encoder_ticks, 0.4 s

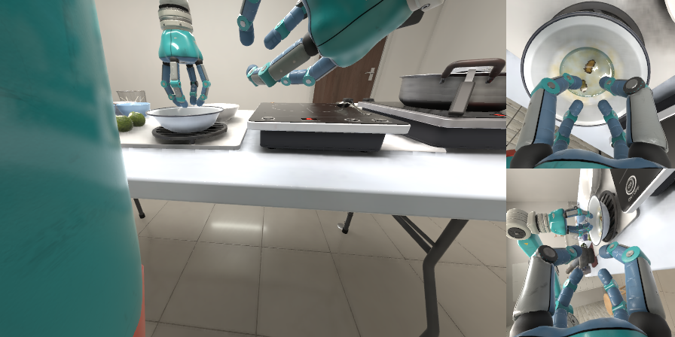R joints 91 16 -72 111 36 -30 -86, 295 242 906, -1 96 -28, -70 -20 -68, 34, tips 0 -24 123, 23 0 123, 0 24 123, -24 0 123. L joints -46 94 61 123 -77 93 72, 289 492 843, 0 0 -100, 69 72 0, 34, tips 0 24 123, 24 0 123, 0 -24 123, -23 0 123. Torso joints 258. Camera 138 71 875, 57 69 -44, 77 -63 0
3082,2230,1229,3315,2462,1712,1074,34,0,-24,123,23,0,123,0,24,123,-24,0,123,1524,3114,2745,3447,1168,3108,2865,34,0,24,123,24,0,123,0,-24,123,-23,0,123,258

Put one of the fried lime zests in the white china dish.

3082,2230,1229,3316,2462,1712,1073,34,0,-23,123,23,0,123,0,23,123,-24,0,123,1525,3090,2672,3440,1116,3055,2577,34,0,24,123,24,0,123,0,-24,123,-23,0,123,258
